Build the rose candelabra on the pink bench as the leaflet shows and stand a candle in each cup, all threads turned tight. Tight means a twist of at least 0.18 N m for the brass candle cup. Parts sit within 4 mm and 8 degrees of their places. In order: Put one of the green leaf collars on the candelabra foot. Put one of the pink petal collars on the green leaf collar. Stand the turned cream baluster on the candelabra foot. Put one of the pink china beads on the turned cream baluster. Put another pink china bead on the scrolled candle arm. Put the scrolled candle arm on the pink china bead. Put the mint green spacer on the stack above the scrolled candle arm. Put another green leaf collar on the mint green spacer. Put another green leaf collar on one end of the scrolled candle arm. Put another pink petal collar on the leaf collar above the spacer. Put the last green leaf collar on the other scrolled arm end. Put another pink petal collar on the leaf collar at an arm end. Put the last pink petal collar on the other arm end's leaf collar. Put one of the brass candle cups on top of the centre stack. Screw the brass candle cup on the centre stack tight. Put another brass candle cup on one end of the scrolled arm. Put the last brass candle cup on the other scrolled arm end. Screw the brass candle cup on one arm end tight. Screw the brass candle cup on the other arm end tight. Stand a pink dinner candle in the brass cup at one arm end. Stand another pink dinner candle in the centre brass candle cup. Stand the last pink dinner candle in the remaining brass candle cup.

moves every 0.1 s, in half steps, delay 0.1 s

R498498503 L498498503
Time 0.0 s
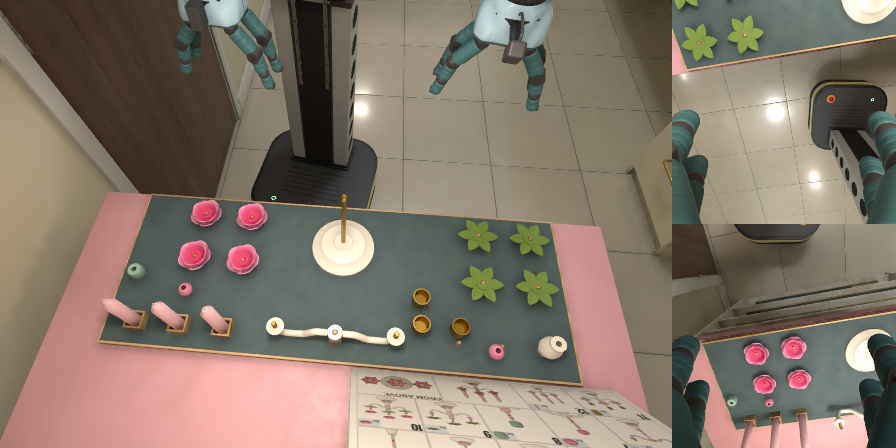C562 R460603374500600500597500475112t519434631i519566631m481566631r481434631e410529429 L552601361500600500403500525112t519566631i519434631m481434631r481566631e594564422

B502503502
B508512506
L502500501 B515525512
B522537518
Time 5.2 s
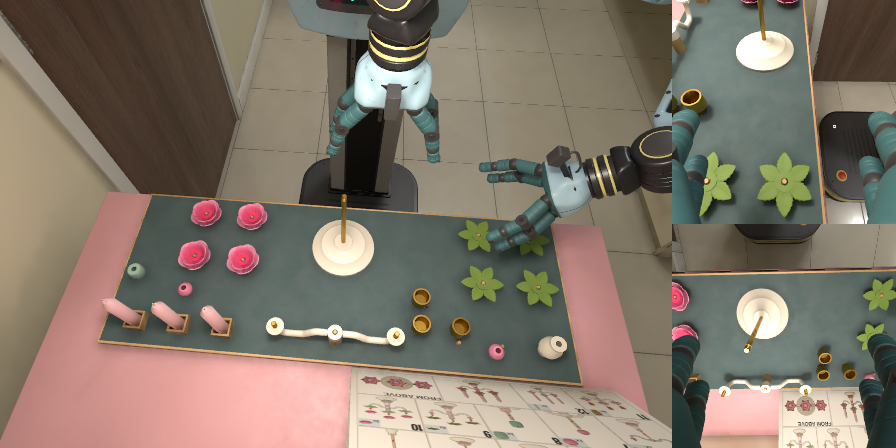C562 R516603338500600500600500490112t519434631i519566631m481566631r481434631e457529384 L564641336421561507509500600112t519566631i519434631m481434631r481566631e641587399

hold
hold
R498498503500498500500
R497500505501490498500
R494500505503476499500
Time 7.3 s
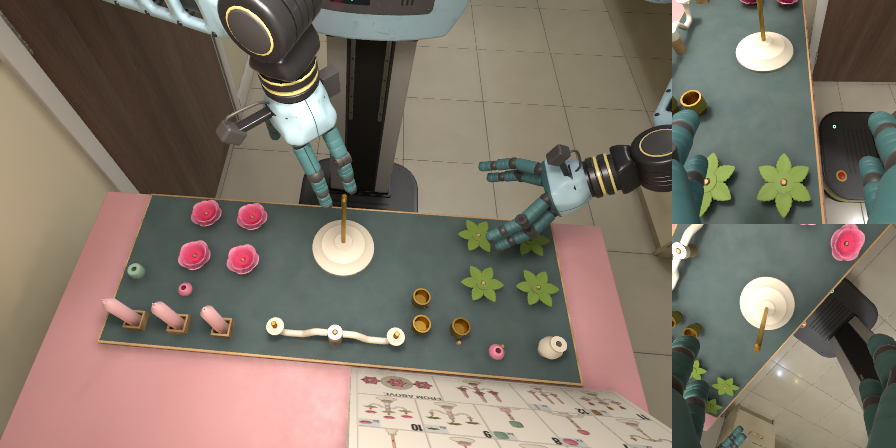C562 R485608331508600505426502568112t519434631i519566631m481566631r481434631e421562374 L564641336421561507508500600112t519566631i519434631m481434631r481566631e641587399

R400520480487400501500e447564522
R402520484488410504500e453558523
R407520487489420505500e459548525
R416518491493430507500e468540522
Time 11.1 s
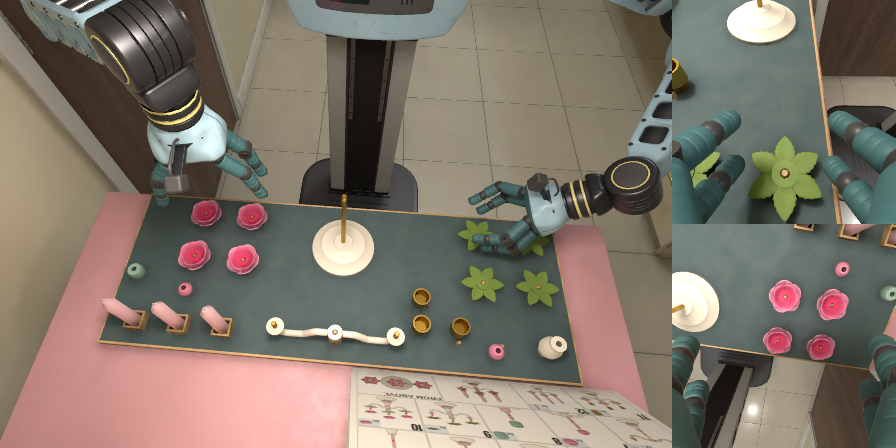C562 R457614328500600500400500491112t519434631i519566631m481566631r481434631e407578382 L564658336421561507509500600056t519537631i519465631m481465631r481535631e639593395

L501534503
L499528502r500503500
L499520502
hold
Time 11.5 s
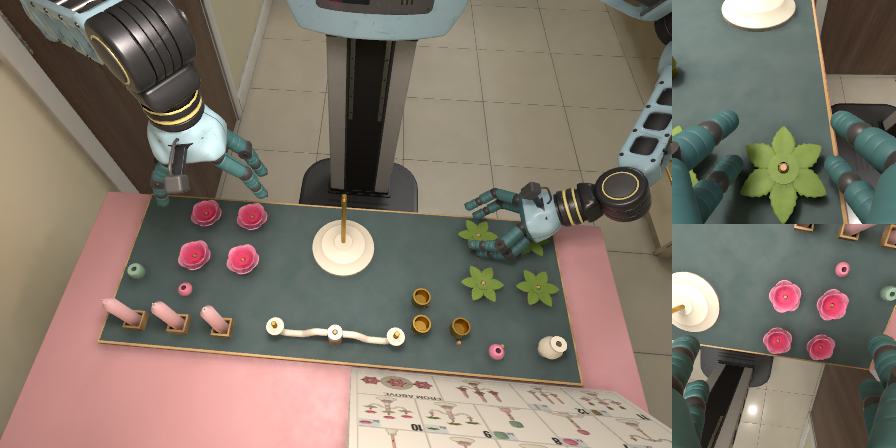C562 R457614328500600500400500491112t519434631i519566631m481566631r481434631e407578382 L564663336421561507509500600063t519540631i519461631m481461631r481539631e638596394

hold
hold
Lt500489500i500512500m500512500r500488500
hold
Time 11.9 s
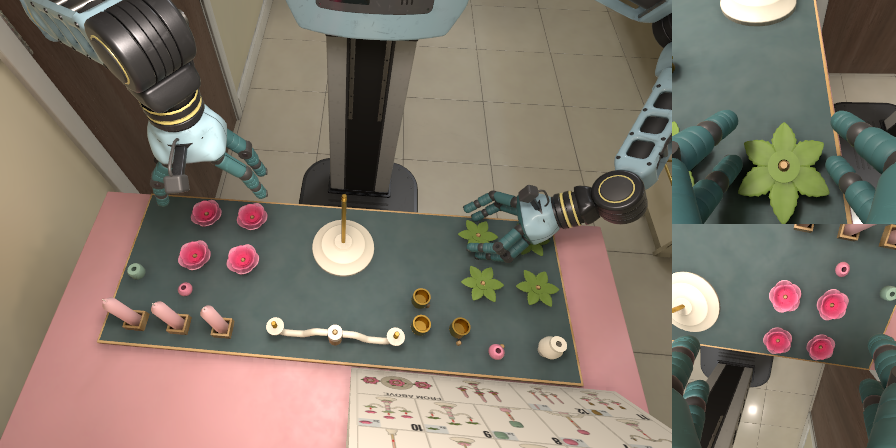C562 R457614328500600500400500491112t519434631i519566631m481566631r481434631e407578382 L564664336421561507509500600061t519538631i519462631m481462631r481539631e638596394

Lt500489500r500488500
Lt500498499i500504499m500504499r500496499
hold
hold
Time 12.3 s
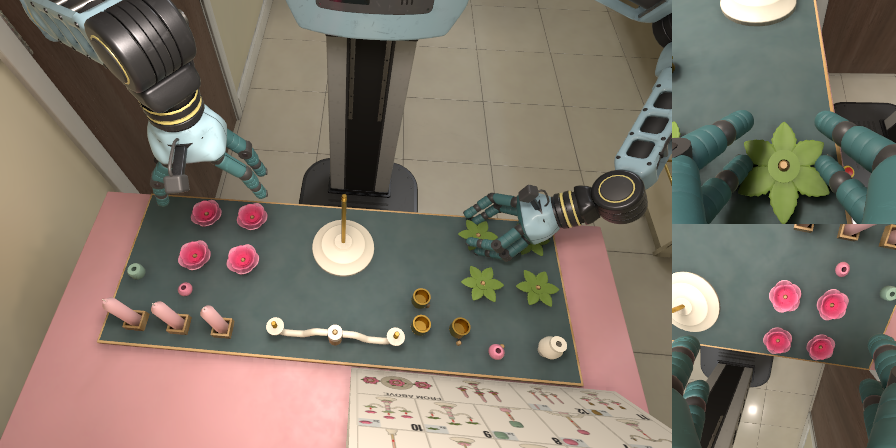C562 R457614328500600500400500491112t519434631i519566631m481566631r481434631e407578382 L564664336421561507509500600043t519530631i519471631m481468631r481532631e638596394

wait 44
L501496503
L501490503
L499482502
L499474502
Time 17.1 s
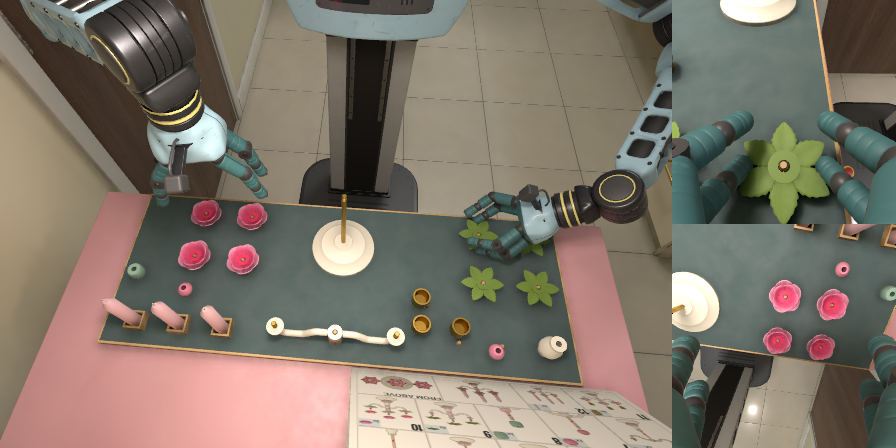C562 R457614328500600500400500491112t519434631i519566631m481566631r481434631e407578382 L564664336421561507508500600043t519530631i519471631m481468631r481532631e638595394

L499468502
L499466502
L499472502
hold
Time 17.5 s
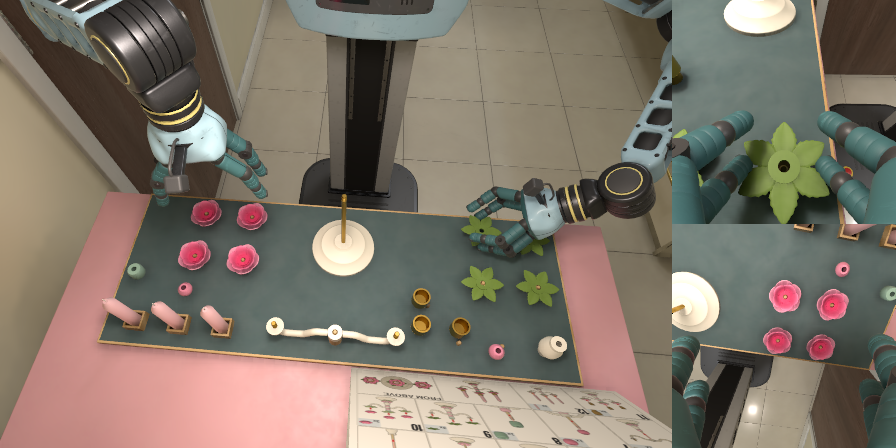C562 R457614328500600500400500491112t519434631i519566631m481566631r481434631e407578382 L564659336422562507508500600043t519530631i519471631m481468631r481532631e639593395

hold
hold
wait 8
L496496502
L482484502
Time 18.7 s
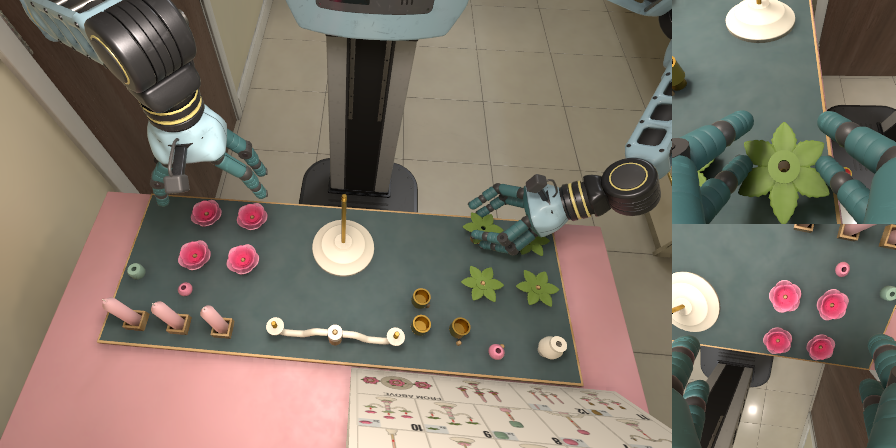C562 R457614328500600500400500491112t519434631i519566631m481566631r481434631e407578382 L564658336421561507509500600043t519530631i519471631m481468631r481532631e639593396

L463468501
L437448500
L417432501
L402422501
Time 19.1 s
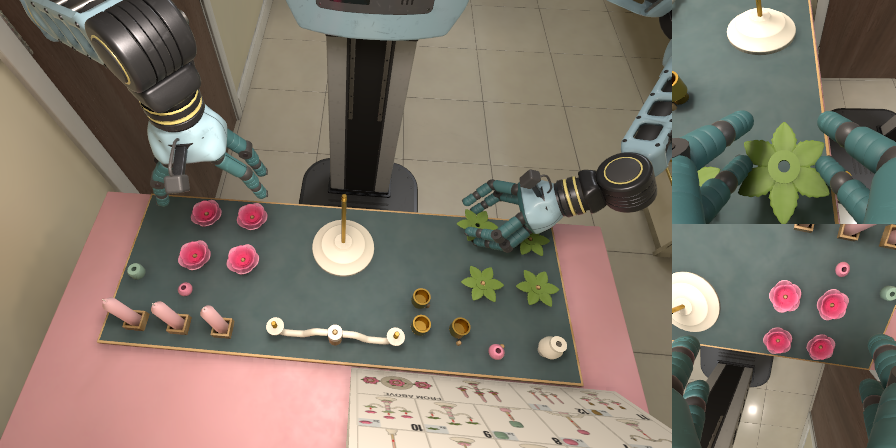C562 R457614328500600500400500491112t519434631i519566631m481566631r481434631e407578382 L555651336422562507509500600043t519530631i519471631m481468631r481532631e638593394

L397416502e484502460
L395414501e476500447
L394414503
L392414502
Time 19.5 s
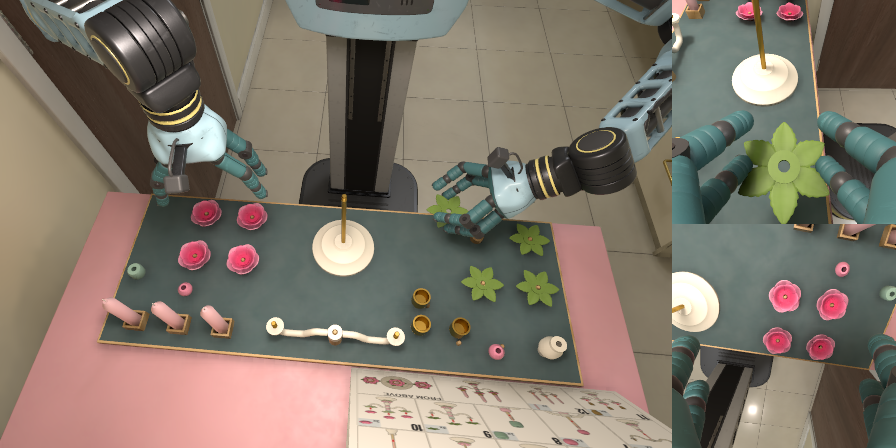C562 R457614328500600500400500491112t519434631i519566631m481566631r481434631e407578382 L540639336422562507509500600043t519530631i519471631m481468631r481532631e635593386

L394414503
L394412503
L392414502
L388424501
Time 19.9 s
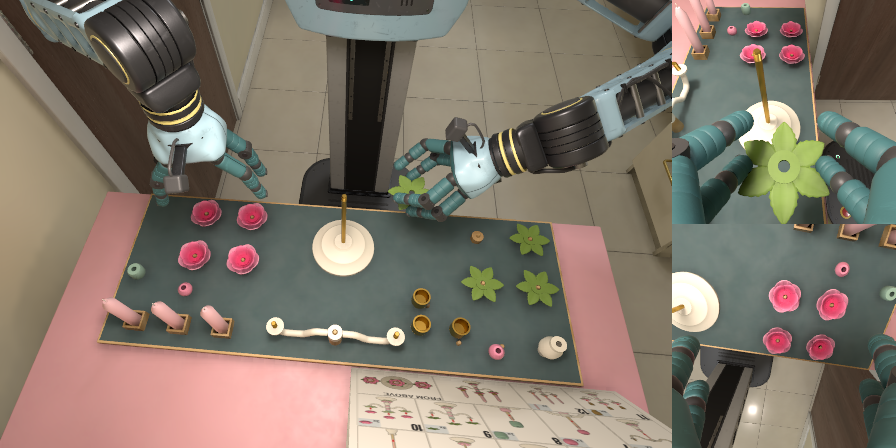C562 R457614328500600500400500491112t519434631i519566631m481566631r481434631e407578382 L520623336422562507509500600043t519530631i519471631m481468631r481532631e627593374

L382442502
L385474501
L394504503e426500442
L421522502
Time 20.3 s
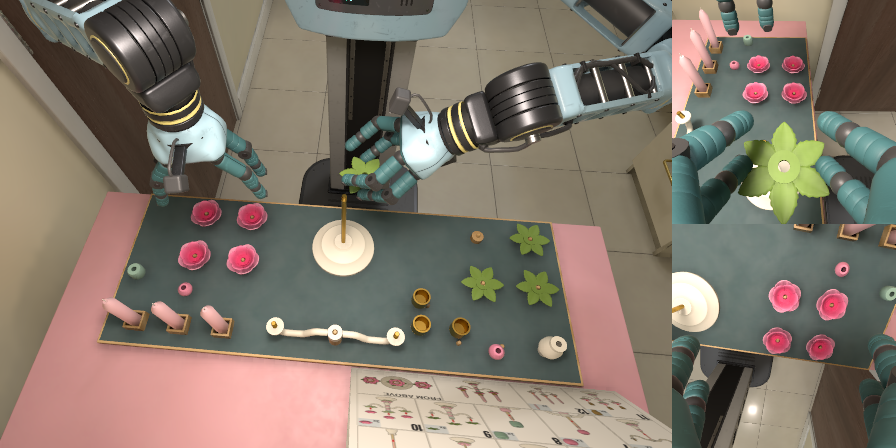C562 R457614328500600500400500491112t519434631i519566631m481566631r481434631e407578382 L503616336422562507509500600043t519530631i519471631m481468631r481532631e614593362

L447526503
L473520504
hold
L499504502
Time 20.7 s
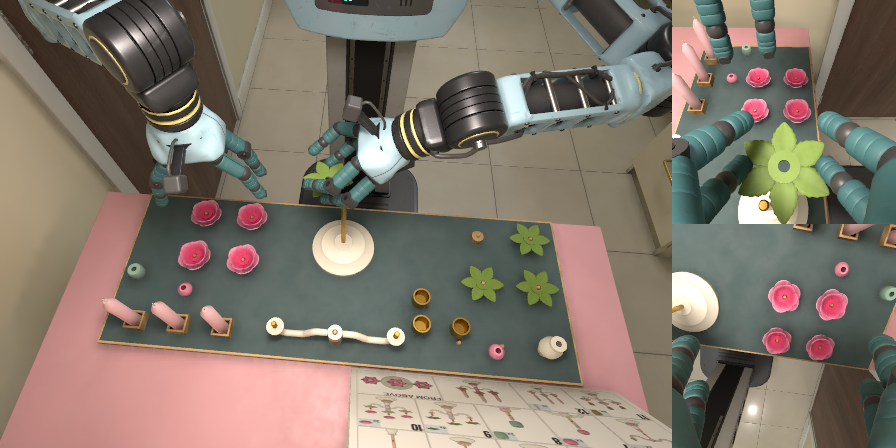C562 R457614328500600500400500491112t519434631i519566631m481566631r481434631e407578382 L494620336422562507509500600043t519530631i519471631m481468631r481532631e609593359

hold
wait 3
L503500502
hold
hold
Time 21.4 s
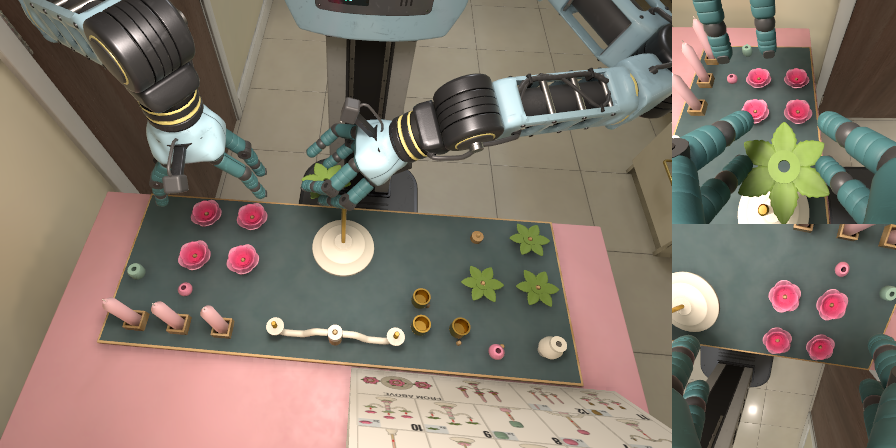C562 R457614328500600500400500491112t519434631i519566631m481566631r481434631e407578382 L494620336422562507509500600043t519530631i519471631m481468631r481532631e609594359

hold
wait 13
L516500491
L531502483
L540504477
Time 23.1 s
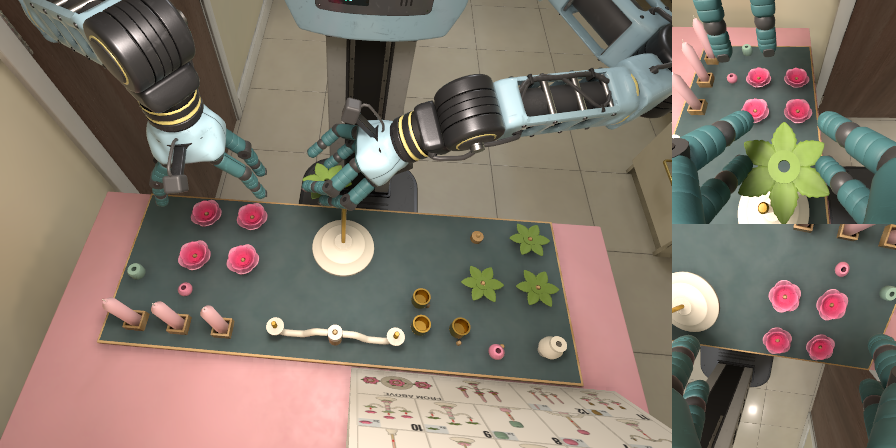C562 R457614328500600500400500491112t519434631i519566631m481566631r481434631e407578382 L495620335422562507509500600043t519530631i519471631m481468631r481532631e610594360

L536504479
L523506487
L511510495
L503514499
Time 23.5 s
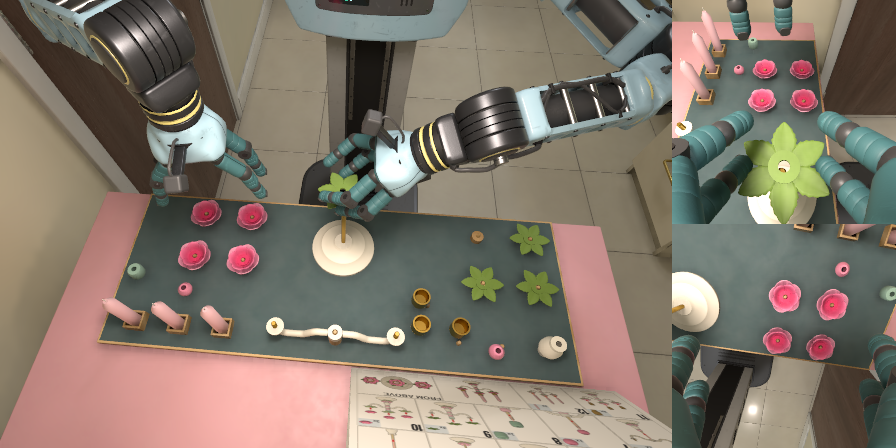C562 R457614328500600500400500491112t519434631i519566631m481566631r481434631e407578382 L501621332421561507509500600043t519530631i519471631m481468631r481532631e612595362

L502514501
L501510503
hold
L501502503
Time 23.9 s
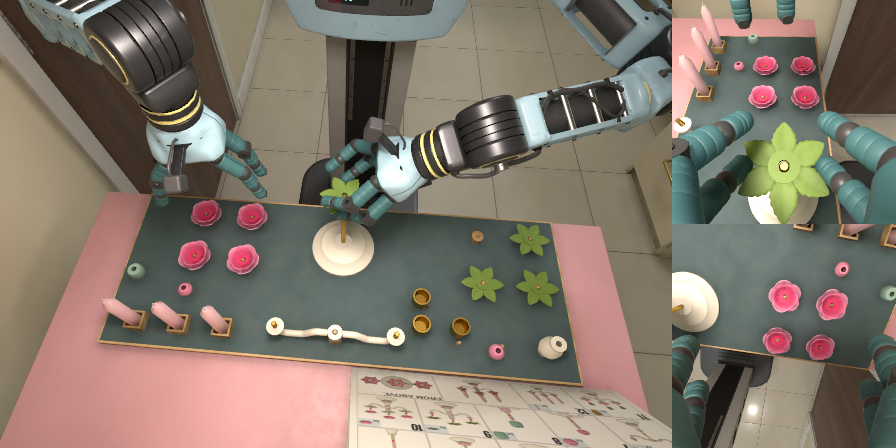C562 R457614328500600500400500491112t519434631i519566631m481566631r481434631e407578382 L501623332421562507509500600043t519530631i519471631m481468631r481532631e612596362

hold
hold
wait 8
R498498499 L500498500 B499500500
R495498494 L497498493 B496501501
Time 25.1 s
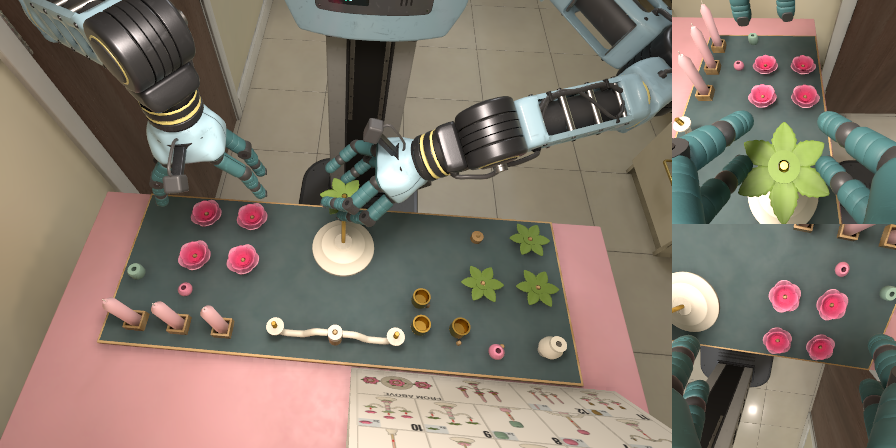C562 R457614328500600500400500491112t519434631i519566631m481566631r481434631e407578382 L501624332422562507509500600043t519530631i519471631m481468631r481532631e612596362

R491498489500502500500 L492498487 B493502502
R492498487 L491498484 B491502503
R493498488 L490498486 B492501503
R494500491 L493500488 B494501502
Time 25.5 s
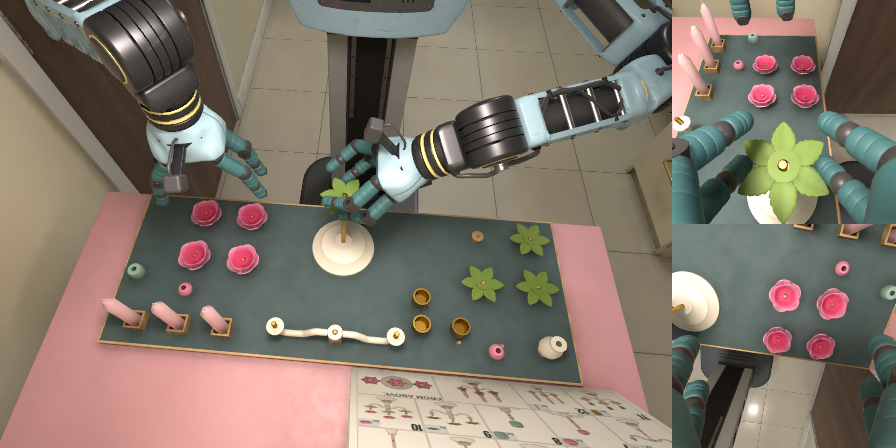C562 R457614328500600501400500491112t519434631i519566631m481566631r481434631e409578384 L501623332421562506508500600043t519530631i519471631m481468631r481531631e612596364

L496500495500502500500
hold
hold
hold
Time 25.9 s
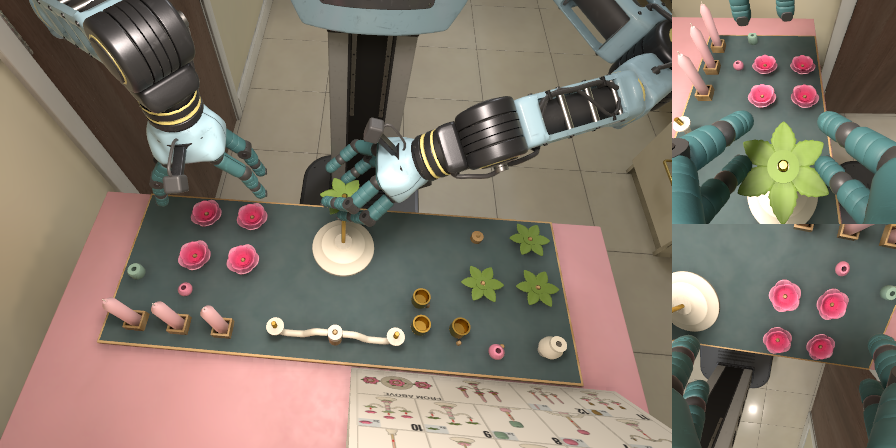C562 R457614328500600501400500491112t519434631i519566631m481566631r481434631e409578384 L501624332422562507509500600043t519530631i519471631m481468631r481531631e611596365

L501498503
hold
hold
hold
hold
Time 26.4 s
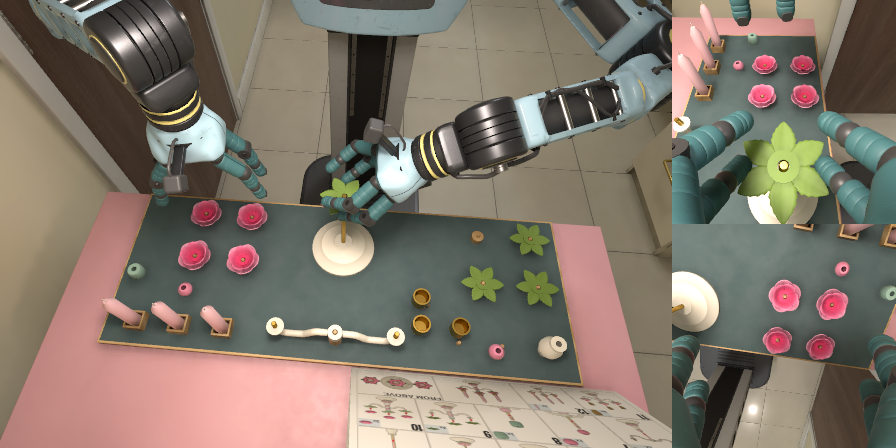C562 R457614328500600501400500491112t519434631i519566631m481566631r481434631e409578384 L501624332422562507509500600043t519530631i519471631m481468631r481531631e611596364

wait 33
R501508503494496498500t500512500i500488500m500488500r500512500 L501524503
R502520501487490498500 L501552503
R500534500478482497500t500511500i500489500m500489500r500511500 L501584503
R500544500472476495500t500510499i500490499m500490499r500510499 L499602502
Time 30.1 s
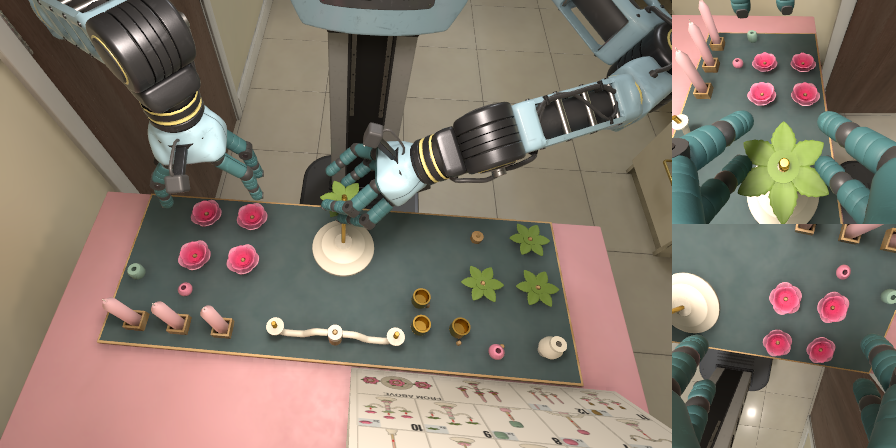C562 R457616328501600496401500488095t519445631i519556632m481556632r481444632e407580386 L501629332422562507509500600043t519530631i519471631m481468631r481531631e611599365

R500552500468472493500t500511500i500489500m500489500r500511500 L501616503
R500554500467470492500t500511500i500489500m500489500r500511500 L501618503e488546511
R501556498466470489500t500502500i500497500m500497500r500503500 L501612503
R501556498465470488500t500502500i500497500m500497500r500503500 L501598503
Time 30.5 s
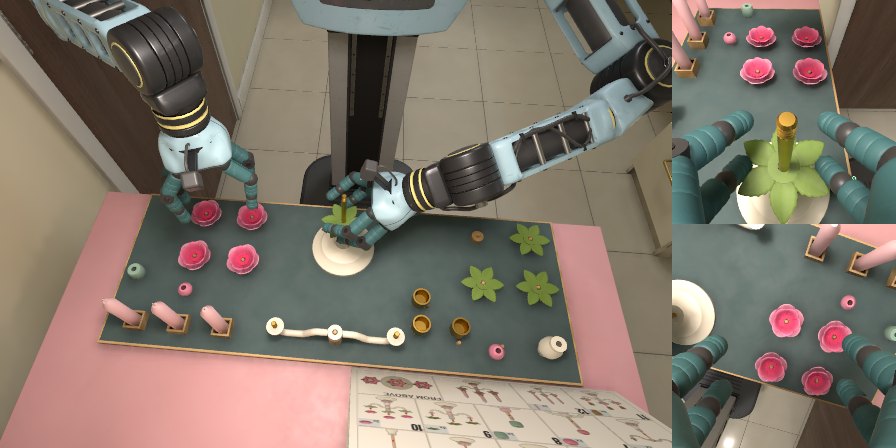C562 R457624327506598479404500472072t519456631i519545631m481545631r481455631e401584394 L500647332421561507509500600043t519530631i519471631m481468631r481532631e609607367

R501556498466468486500i500499500m500499500r500501500 L502574501
R500556500467468485500t500503500i500497500m500497500r500503500 L501548503
R500556500468468483500i500497500m500497500r500503500 L501526503t500503500i500497500m500499500r500501500
R500556500467470480500t500502500i500497500m500497500r500503500 Lt500508500i500491500m500494500r500506500
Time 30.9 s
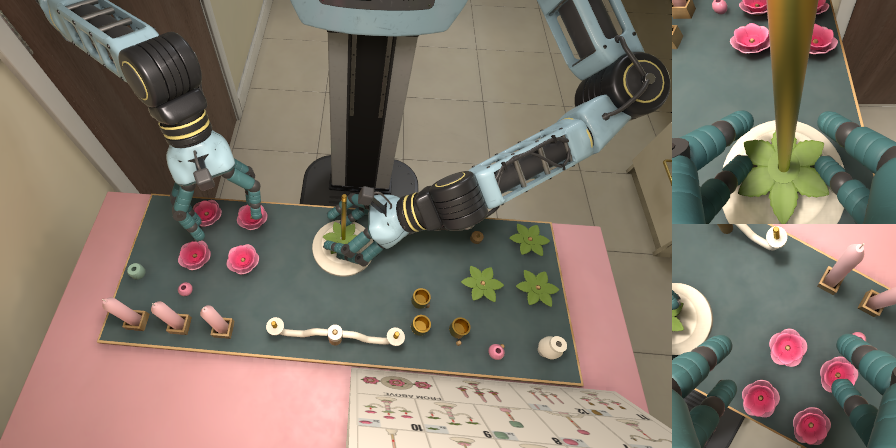C562 R458634326518591463411500455070t519458631i519543631m481543631r481457631e396588405 L500660332421561507509500600043t519531631i519471631m481468631r481532631e607612369

R501556498467470480500 Lt500511500i500487500m500490500r500510500
R499558497469470479500t500502500i500497500m500497500r500503500
R499558497471468478500t500501500i500499500m500499500r500501500 L502498501
R499558497473470476500
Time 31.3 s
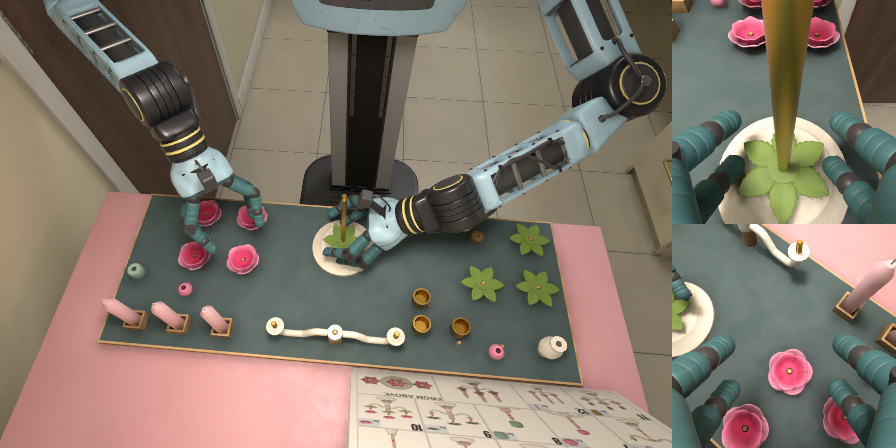C562 R458644325536580453420500440065t519459631i519541631m481541631r481459631e393591413 L500661332422562507509500600065t519541631i519460631m481460631r481540631e607612369

R498556496474472475500t500499500
R498552496475474476500 L503496502
R495542497479480481500 L509480501
R496530495485486487500 L520462499
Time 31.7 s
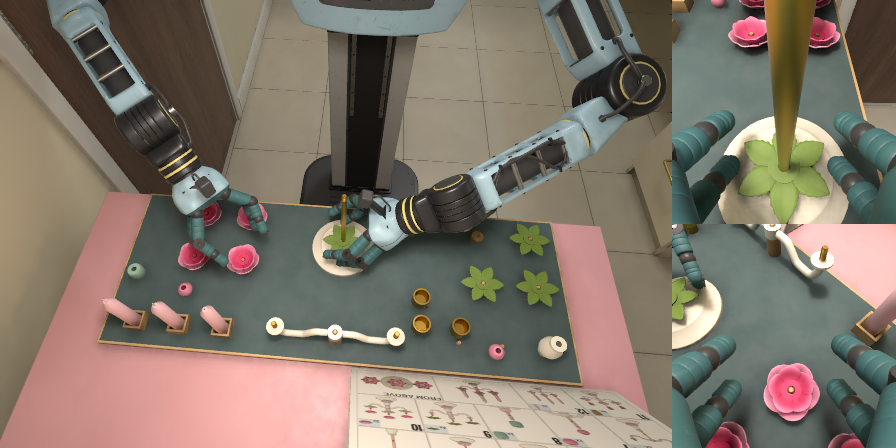C562 R459653324556566449433501426065t519459631i519540631m481540631r481459631e393594416 L501660332422562507509500600067t519542631i519458631m481459631r481541631e608612369

R497516498491492492500 L548454497
R500506500 L578456493500498500500t500494500i500506500m500505500r500494500
L602468475500494500500
L613476459500490500500m500505500e557474534
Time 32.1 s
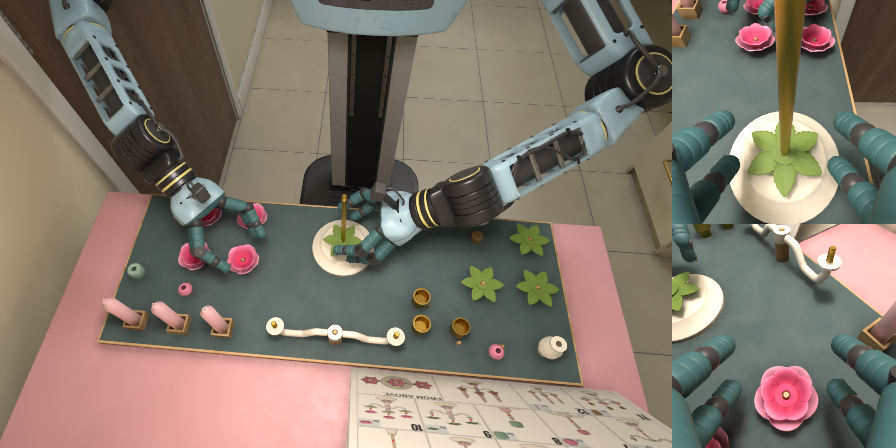C562 R458655323560562449435500424065t519459631i519540631m481540631r481459631e393595416 L509654331422562506508500600063t519539631i519460631m481460631r481539631e616608372

L618486440500484500500t500495500i500505500m500505500r500495500e549476531
R502500501 L621492430501482498500t500498500e541478528
L621494425501480498500t500497500i500504500m500504500r500496500e532484524
L622494424499480497500e525486520
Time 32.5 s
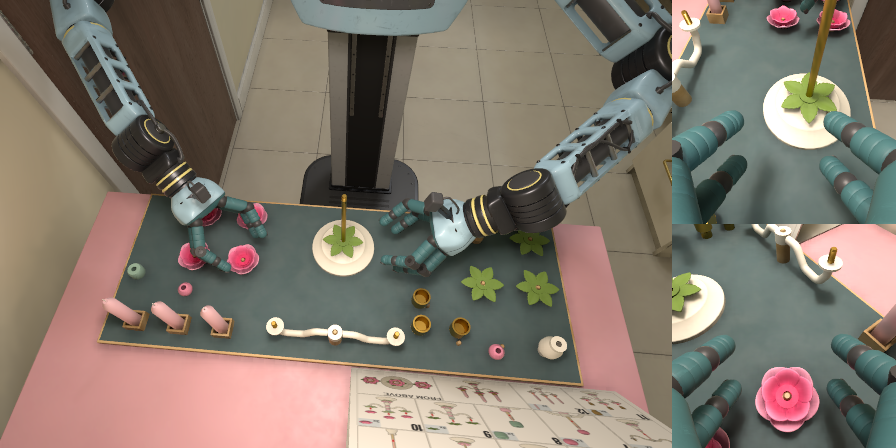C562 R458656324560562449435500424065t519459631i519540631m481540631r481459631e393595416 L528651320422562499499500600052t519534631i519466631m481465631r481534631e623604377

L622494424499478497500t500497500i500503500m500503500r500497500e520488516
L621494423499478497500t500500501i500500501m500501500r500500501e513488509
L621494423499478497500i500499500r500501500
L620494424499478497500t500501500i500499500
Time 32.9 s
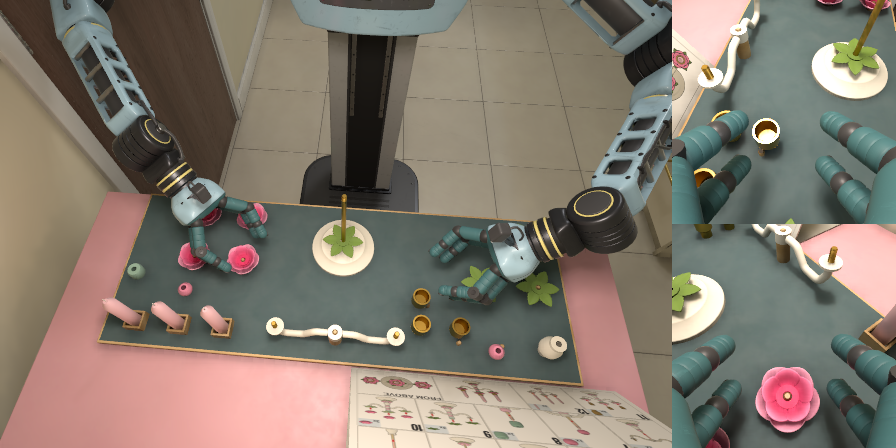C562 R458655324560562449435500424065t519459631i519540631m481540631r481459631e393595416 L549650307423563490487500599049t519532631i519468631m481468631r481532631e626602379

L621496423499478497500
L620496424499478497500
L613496427499478497500
L604498433499480497500
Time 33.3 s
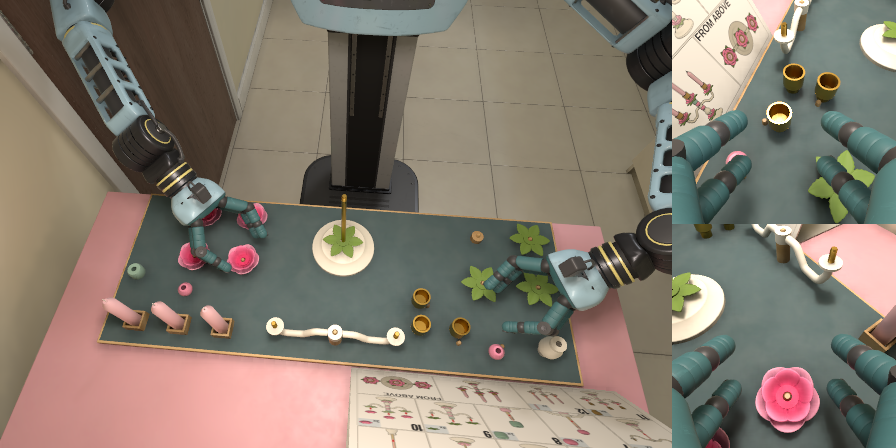C562 R458655323560562449435500424065t519459631i519540631m481540631r481459631e393595416 L569650293425564481475500597050t519533631i519467631m481468631r481533631e625602378

L582498447499484497500
L558498462499488497500
L531498480
L514498490
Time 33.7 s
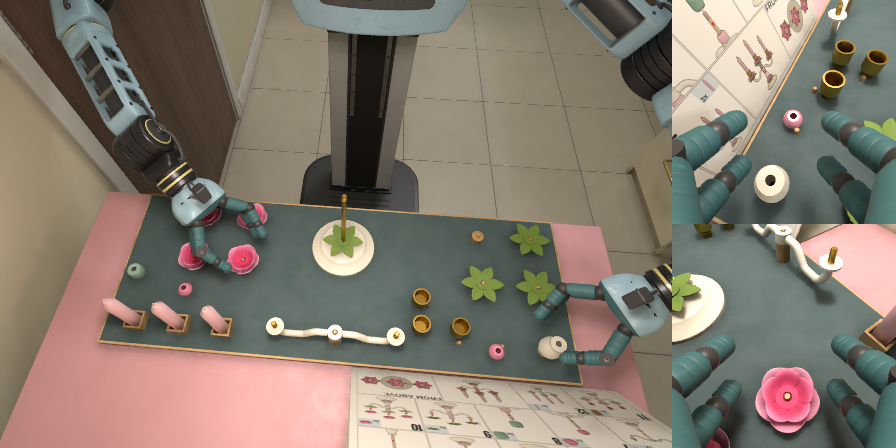C562 R458656323560562449435500424065t519459631i519540631m481540631r481459631e393595416 L582649284427564475467500594050t519533631i519467631m481468631r481533631e621601374

L503500499500498500500
hold
hold
hold
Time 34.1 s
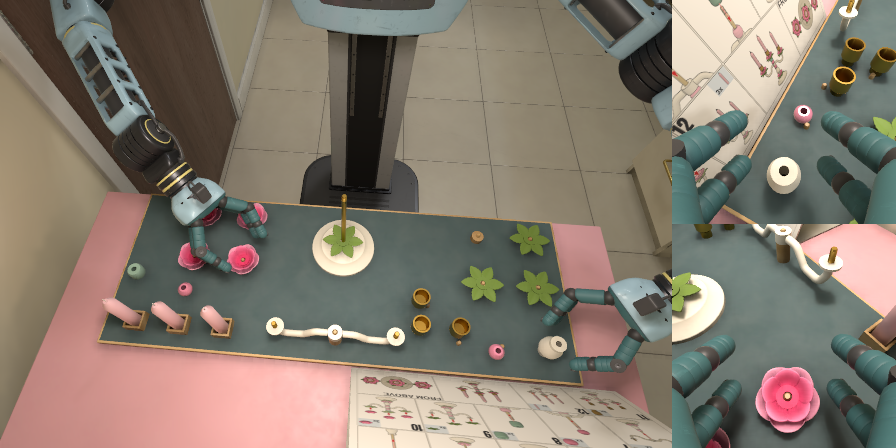C562 R458655323560562449435500424065t519459631i519540631m481540631r481459631e393595416 L583650284428564474466500594050t519533631i519467631m481468631r481533631e621602374

hold
hold
L499498502
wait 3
R500512500 L501518503
R498526499 L499536504
R499536497500502500500 L501552503
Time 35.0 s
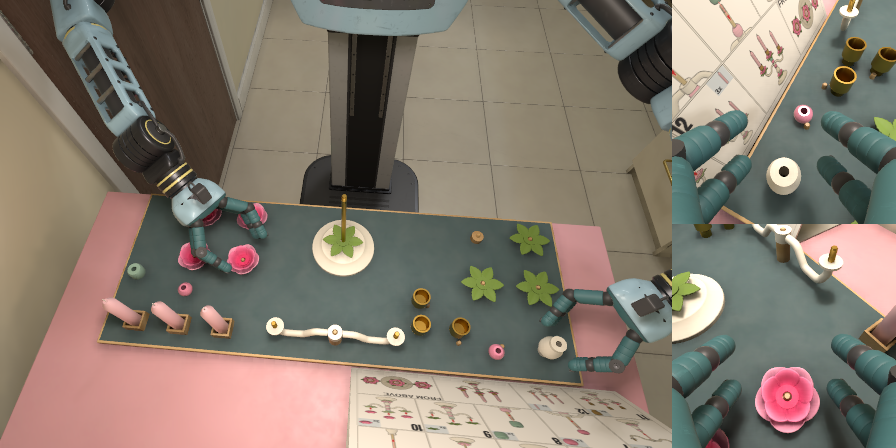C562 R458657323560562449435500424065t519459631i519540631m481540631r481459631e394596416 L583652284428564474466500594050t519533631i519467631m481468631r481533631e620603373

R501534498 L501554503
R500530500 L501546503e481510489
R501524503 L502534504e486506493
L501518503498500499500
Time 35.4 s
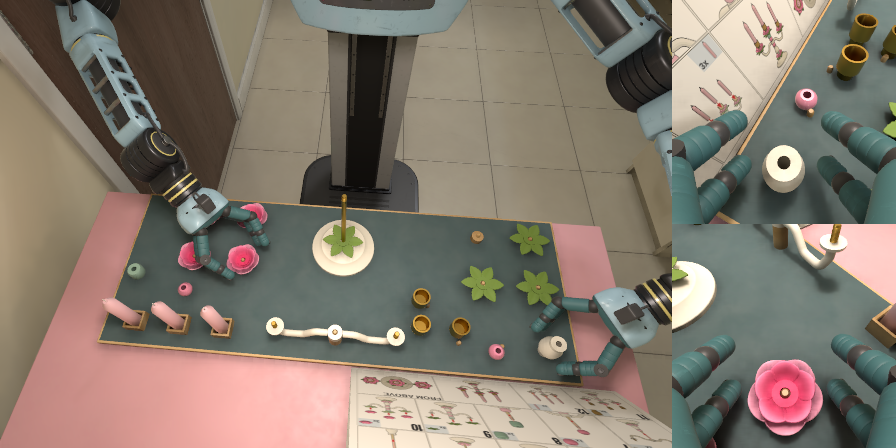C562 R458663323560562449435500424065t519459631i519540631m481540631r481459631e394598415 L583660284428564474466500594050t519533631i519467631m481468631r481533631e617605372

hold
hold
R499500502t500506500i500495500m500495500r500505500 Lt500494500i500506500m500506500r500494500
Rt500501500i500498500m500498500r500502500 Lt500488500i500512500m500511500r500488500
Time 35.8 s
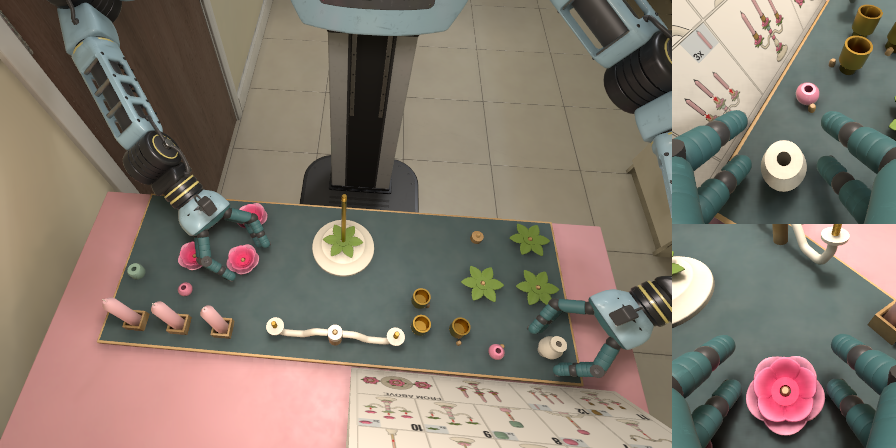C562 R458664323560562449435500424062t519461631i519539631m481539631r481461631e395599414 L583661284428564474466500594045t519530631i519469631m481469631r481531631e617605372

Rt500502500i500496500m500496500r500504500 Lt500494500i500505500m500505500r500494500
Rt500505500i500495500m500495500r500505500 Li500504499m500504499r500496499
Rt500505500 Lt500497500i500504500m500504500r500496500
Rt500505500i500495500m500495500r500505500 Lt500497499i500504499m500504499r500496499
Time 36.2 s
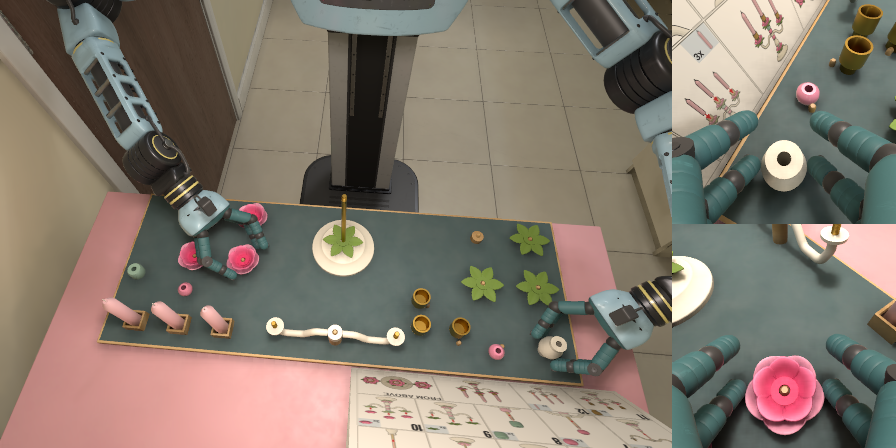C562 R458664323560562449435500424054t519465631i519535631m481535631r481465631e395599414 L583661284428564474466500594034t519525631i519475631m481475631r481525631e617605372

Rt500505500i500495500m500495500r500505500 Lt500497500i500503500r500497500
Rt500502499i500497499m500496499r500504499 Lt500498500i500502500m500502500r500498500
Lt500499500i500502500m500503500r500498500
hold
